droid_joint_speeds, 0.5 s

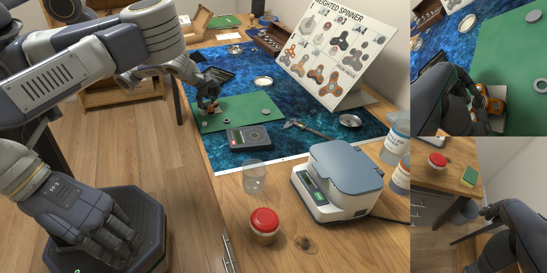R joints 11 100 89 124 -65 -100 -112, 267 -471 186, 0 0 -100, 94 -34 0, 96, tips 15 -12 123, 21 106 124, 4 106 125, -13 107 122, -28 104 102. L joints 6 28 -46 94 -17 -107 74, 487 104 28, 0 0 -100, -74 -68 0, 12, tips 17 -27 107, 17 -65 108, 7 -43 74, -10 -40 66, -22 -39 60. Torso joints 503. Base. Camera 429 -732 594, 3 76 -65, 100 -9 -5

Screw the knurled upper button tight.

[0.00, 0.00, 0.00, 0.00, 0.00, 0.00, 0.00, 0.00, 0.000, 0.000, 0.000, 0.000, 0.000, 0.000, 0.000, 0.000, 0.000, 0.000, 0.000, 0.000, 0.000, 0.000, 0.000, 0.32, -0.16, -0.13, 0.22, 0.13, 0.37, -0.63, 1.00, 0.002, -0.008, -0.004, 0.002, 0.007, -0.004, 0.000, 0.000, -0.010, 0.000, 0.001, -0.006, 0.001, -0.001, -0.007, -0.001, 0.000, 0.000, 0.000]
